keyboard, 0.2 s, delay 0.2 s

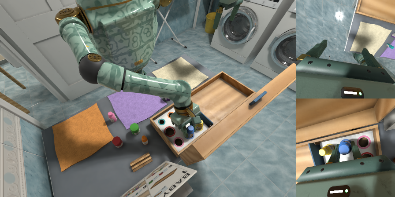R 129 563 222, 24 90 -36, -83 0 -56, 33. L 344 350 696, 0 100 0, -83 0 -56, 110. Base. Camera 1422, -7 81 58, 100 8 0

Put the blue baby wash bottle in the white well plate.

R> f5 x10
